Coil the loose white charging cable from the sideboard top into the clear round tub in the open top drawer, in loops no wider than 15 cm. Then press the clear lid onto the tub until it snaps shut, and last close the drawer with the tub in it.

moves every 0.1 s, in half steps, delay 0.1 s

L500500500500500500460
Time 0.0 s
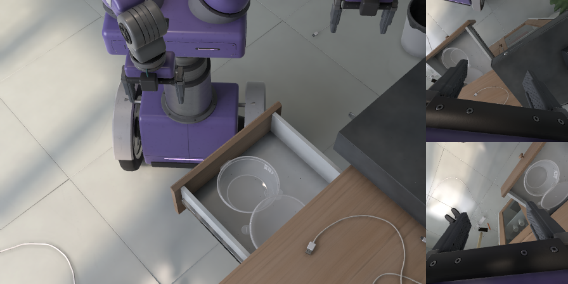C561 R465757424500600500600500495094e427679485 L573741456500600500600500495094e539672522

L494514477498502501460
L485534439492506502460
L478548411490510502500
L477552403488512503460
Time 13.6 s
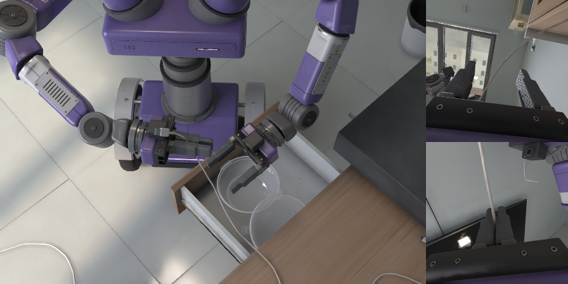C561 R495750389598500481519509598006e388736455 L497785389423520439562500422070e561714467

hold
hold
hold
hold
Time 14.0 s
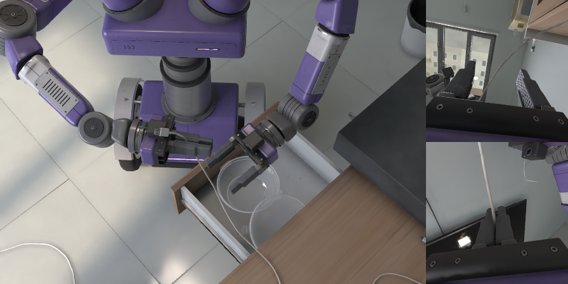C561 R495750389598500481519509598006e388736455 L497785389424521439562500422070e561714466

L500498500
hold
hold
hold
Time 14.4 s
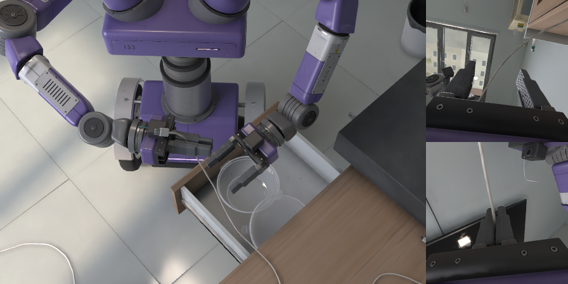C561 R495750389598500481519509598006e388736455 L497785389424521439562500422070e561713467

L476506480500500500490
L453512460500500500465
R499500498 L440514451
R500500500 L444514451
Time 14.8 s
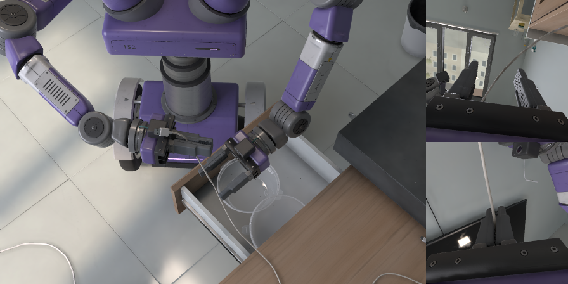C561 R495750389598500481519509598006e388736455 L491787384423521439562500422055e559716463

R502500508 L443514454
R500500515 L442514456500500500487
R499500518 L443512467496502500500
R502500519 L444510484490504502500
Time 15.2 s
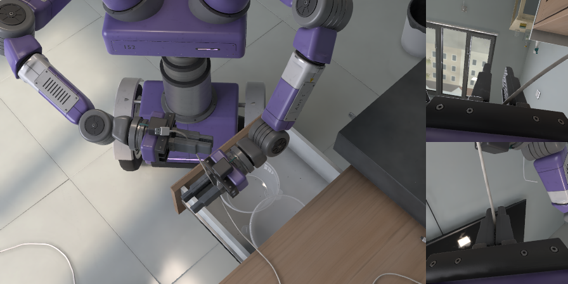C561 R495750391598500481519509598006e387736455 L479790374423520439562500421022e552723455

R502502519 L449506508481508507500
R502502519 L451502527476510509500
R502502519 L452500535473512508500
R502500519506500499500 L454500534473512508500
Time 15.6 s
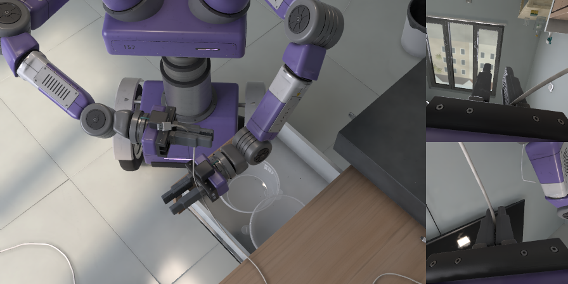C561 R495750395598500481519509598006e384736457 L466791377418506443556489418022e548732450

R501500513544500491500e498480505 L472500520482510504500
R502500508585500483500e506466504 L488498503491506500500
R503500505603500479500e512464501 L499496494495504498500
R501502506606500477500 L499498494495504498500
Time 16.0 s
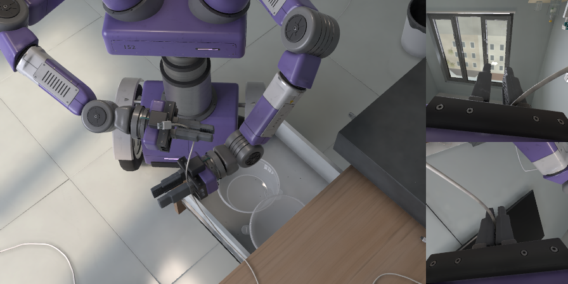C561 R496751397598500481518468593006e384733458 L462790379415500447552482417022e546735449

R500502504608500476500 L499496494497504497500
R503500505608500476500 L499498494497504497500
R503498505607500479500 L501496493
R502500504607500479500 L500498496497502499500
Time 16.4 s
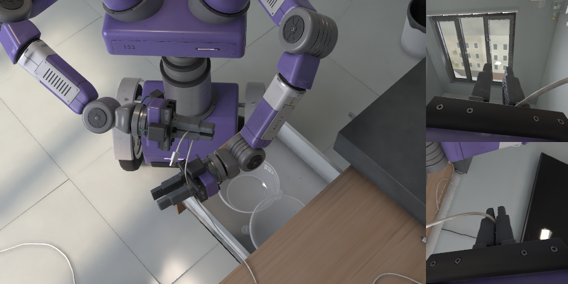C561 R496751398598500481508409541006e387726458 L463790378414500449550479416022e545735448

R500500504606500477500 L500496496497502499500
R500502504606500477500 L502496495497502497500
R502502504609500478500 L502496495497502497500
R502500504608500476500 L501498497497502499500
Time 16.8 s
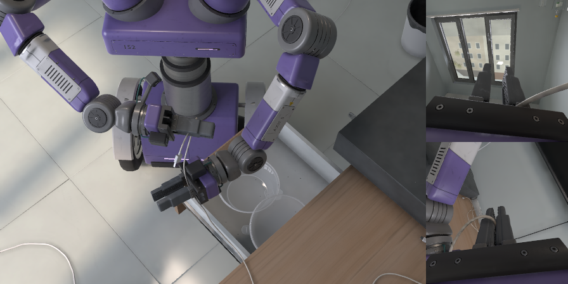C561 R496751399598500481493407464006e390720459 L463789377413500451548476416022e545735448

R501500502608500476500 L501498497497502499500
R501500502608500476500 L502498495
R501500502607500479500 L502500495497502499500
R500500504607500479500 L500502496
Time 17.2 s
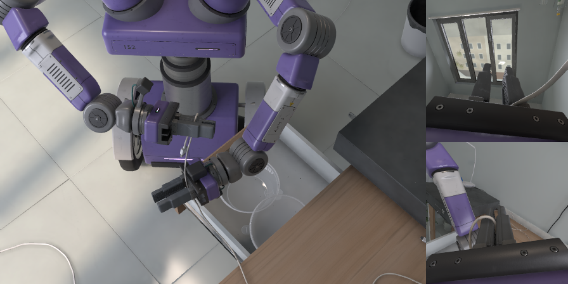C561 R496751400598500481482462409006e393716459 L463788376412500452547474415022e544735448

R500498504608500476500 L499504494
R503498505608500476500 L501506493499500498500
R502500504609500478500 L501508493
R502498504609500478500 L500506496
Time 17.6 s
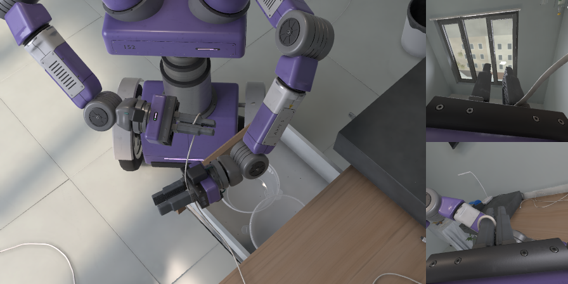C561 R496751401598500481483541410006e396712460 L463790375412500452546473415022e544736447

R500498504606500477500 L500506496
R500498504600500478500 L500506496
R501498502565500488500 L498504496
R500500500524500495500 L499502498
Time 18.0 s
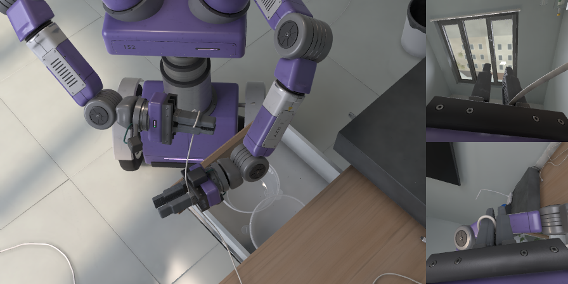C561 R496750402598500481493592462006e398710460 L463791374412500452546473415022e543738447

hold
R500500500500500500500
hold
hold
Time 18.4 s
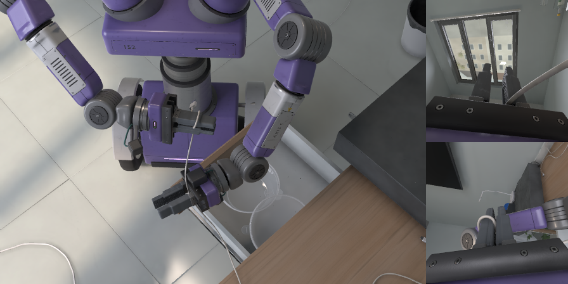C561 R496750402598500481494594466006e398709460 L463791373412500452546473415022e543738447

hold
L498500501498502501485
L494500501
R501502502495500503500 L490496498495502498500
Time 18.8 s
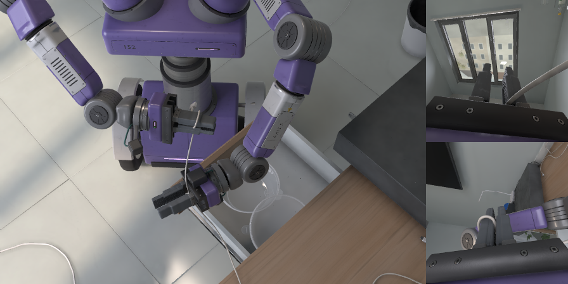C561 R496750402598500481493594466006e398709460 L463791374412500453545473415022e543738446

R502508514468500506500 L504472480480508490500
R505512526440500513500 L522446461466514483500
R505518531425500515500 L533428456455518479500
R505520526422498516500 L534422464451518481500
